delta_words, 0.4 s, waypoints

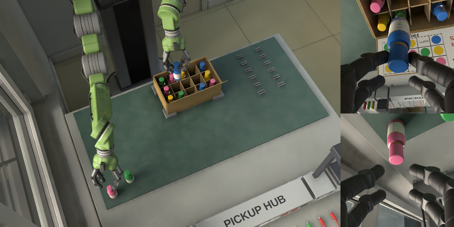R -311 1491 487, -6 87 -50, 99 0 -12, 30, tips 19 -23 147, 18 23 147, -18 23 147, -18 -24 147. L -33 1360 936, 7 92 -39, 98 -1 17, 19, tips 18 19 147, 18 -16 147, -18 -24 147, -18 24 147. Base. Camera 1647, -4 88 47, 100 4 0

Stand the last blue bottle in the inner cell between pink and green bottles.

R right 0 tipaway 0 close 1t500500500i500500500m500500500r500501500 L left 7 down 48 away 13 cw 2 close 15t500492497i500512495m500500500r500500500
